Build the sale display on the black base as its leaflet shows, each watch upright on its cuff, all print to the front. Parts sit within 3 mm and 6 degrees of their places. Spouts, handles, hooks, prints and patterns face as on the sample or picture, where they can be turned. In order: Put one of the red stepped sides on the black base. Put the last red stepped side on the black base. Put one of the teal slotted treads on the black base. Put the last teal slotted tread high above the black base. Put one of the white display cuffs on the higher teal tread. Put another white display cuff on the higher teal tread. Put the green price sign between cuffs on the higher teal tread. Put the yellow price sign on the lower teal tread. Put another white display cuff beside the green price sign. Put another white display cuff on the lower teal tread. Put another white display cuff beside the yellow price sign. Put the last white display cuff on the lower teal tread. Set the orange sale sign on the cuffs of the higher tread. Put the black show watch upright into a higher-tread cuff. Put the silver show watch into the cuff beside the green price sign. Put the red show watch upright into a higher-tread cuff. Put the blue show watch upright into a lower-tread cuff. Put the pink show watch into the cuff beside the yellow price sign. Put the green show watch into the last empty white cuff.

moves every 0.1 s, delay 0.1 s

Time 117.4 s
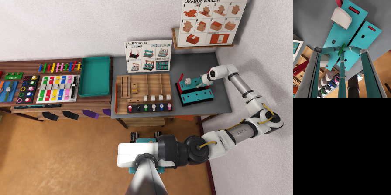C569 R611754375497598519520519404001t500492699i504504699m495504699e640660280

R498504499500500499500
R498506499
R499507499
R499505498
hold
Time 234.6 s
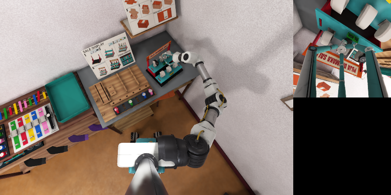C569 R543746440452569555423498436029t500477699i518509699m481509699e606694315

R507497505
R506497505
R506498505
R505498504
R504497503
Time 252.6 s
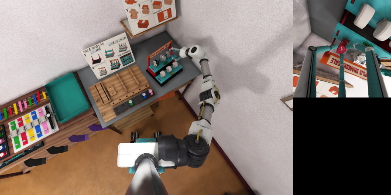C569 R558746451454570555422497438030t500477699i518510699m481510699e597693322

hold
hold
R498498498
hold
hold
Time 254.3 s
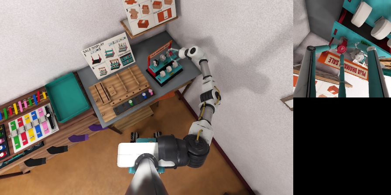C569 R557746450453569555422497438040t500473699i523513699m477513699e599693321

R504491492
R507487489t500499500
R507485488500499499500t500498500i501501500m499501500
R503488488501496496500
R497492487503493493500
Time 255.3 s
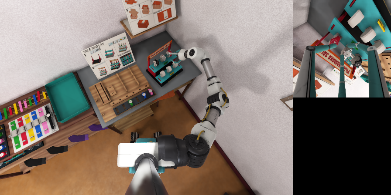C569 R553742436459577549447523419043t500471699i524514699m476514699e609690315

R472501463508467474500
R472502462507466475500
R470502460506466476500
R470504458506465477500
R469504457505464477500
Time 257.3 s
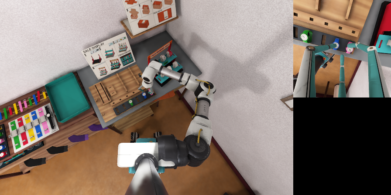C569 R500763366497600506593501537043t500471699i524514699m476514699e586685332

R487507488497482497500
R494508494498490498500
R497508497
hold
R499503499
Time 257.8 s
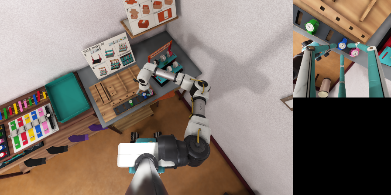C569 R497767363499600502585500552043t500471699i524514699m476514699e582686333

hold
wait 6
R499499500
R499500500
hold
hold
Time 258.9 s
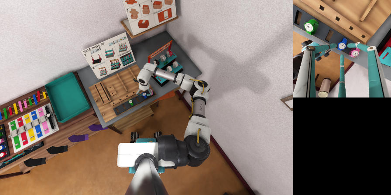C569 R497768363499600502586500552043t500471699i524514699m476514699e582686333

hold
R499502499
R499506500
R499512500
R498516500
R498515500
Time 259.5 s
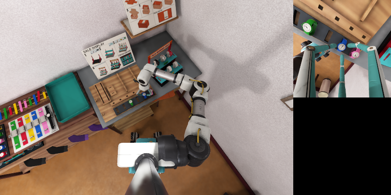C569 R497771363499600502586500552043t500471699i524514699m476514699e581688333

R498511500
R499506500
R499502499
hold
Rt500503500i498499500m502499500
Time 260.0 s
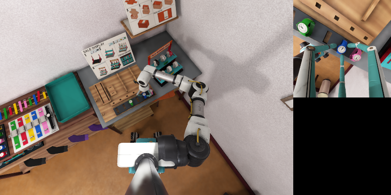C569 R497775363499600502586500552043t500471699i524514699m476514699e580689332

Rt500508500i493496500m507496500
Rt500512500i490495500m510494500
Rt500511500i490495500m510494500
Rt500502499i498498499m502498499
Rt500505497i493494496m507494496
Rt500509495i488491494m513491494
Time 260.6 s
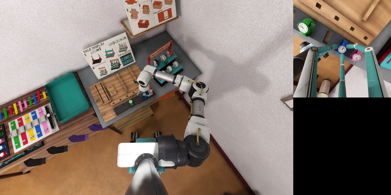C569 R497774364499600502586500552031t500479700i519512700m481512700e580689332

Ri488493495m512492495
Rt500510497m511493496
hold
Rt500509498i488493496
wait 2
R499494499
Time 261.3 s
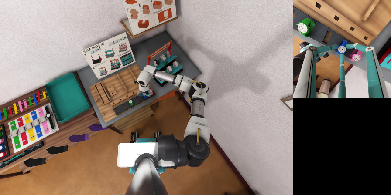C569 R497775363499600502586500552029t500479698i519511699m482511699e580689332

R499488499
R499481499
R499477499501501500500m510492496
R501478500501505501500
R503480501502511502500
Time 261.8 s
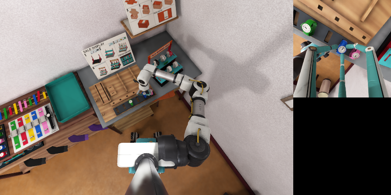C569 R497770363499600502586500551029t500479698i519511699m482511699e581687333

R508479503503520504500
R512475506504528506500
R518471509504536509500
R523470511504541510500
R528470513503543512500
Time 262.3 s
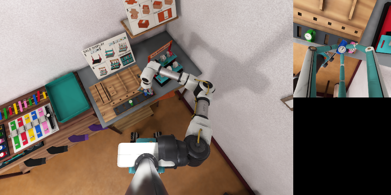C569 R501760366494599508597504523029t500479698i518511699m482511699e589684331

R531470515502543513500
R535472518501543514500
R539475520501543514500
R543479522500543515500
R546483523499542516500
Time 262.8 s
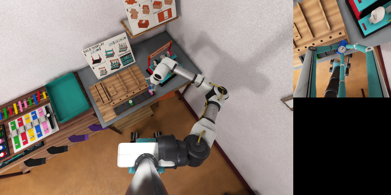C569 R516747375482596520586525455029t500479698i518511699m482511699e609682319

R547487524498542518500
R546491525498541519500
R544496525497541520500m510491496
R542500524496540520500
R539504523495539521500
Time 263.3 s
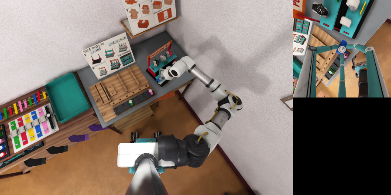C569 R535742387472591531534540415029t500479699i518511699m482510699e622683305

R535506522494539522500
R531509521493538523500i490492496m511492496
R526511521493538524500
R522514521492537525500
R518516521491536526500
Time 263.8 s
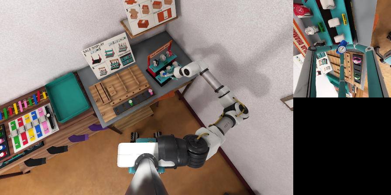C569 R548746398463583541468530410029t500478699i518510698m482510699e627687295

R513520522491534526500
R507525523491531525500
R497528523493523519500
R490528521495515512500
R488522517
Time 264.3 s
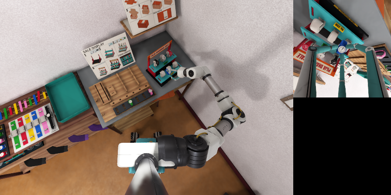C569 R552756408455575549426500432029t500478699i518510698m482510699e623696294

R489516511500503502500
R493508505
hold
hold
hold
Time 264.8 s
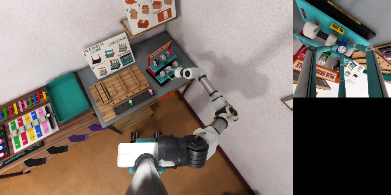C569 R549761412455574550424497435029t500478699i518510698m482510699e620699296

R499498499
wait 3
R498499499500499499500
R496500498500498499500
R493500496
R492500494499498500500
R490499492
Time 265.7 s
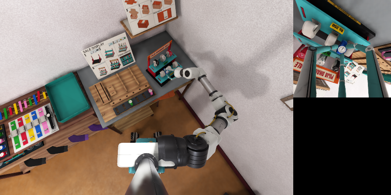C569 R547762412455574550425498434029t500478699i518510698m482510699e620699296

R489499491
R488499490
R489499490
R490499492
R492499494
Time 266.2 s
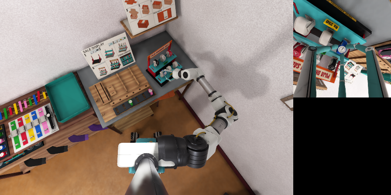C569 R544762409454574549425497434029t500478699i518510698m482510699e620699296

R495499496
hold
hold
hold
hold
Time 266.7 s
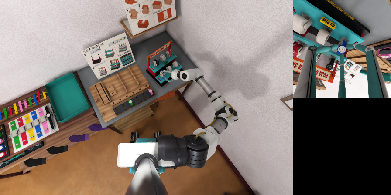C569 R542762407454574549425497433029t500478699i518510698m482510699e620699296

Rt500505499i495496498m505495498
Rt500501500i500500501m500500501
Rt500499500i501501500m499501500
Rt500498500i502501500m499501500
Rm498501499
Rt500498500i502501500
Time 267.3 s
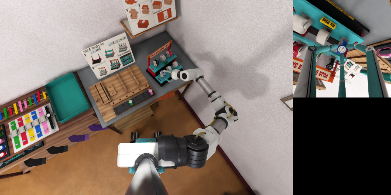C569 R542762407454574549425497433033t500476699i520511699m480512699e620699296

Ri502501500m498501500
Rt500498500i502501500m498501500
Ri502501501m498501501
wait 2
R501494496i500501500
R504490493
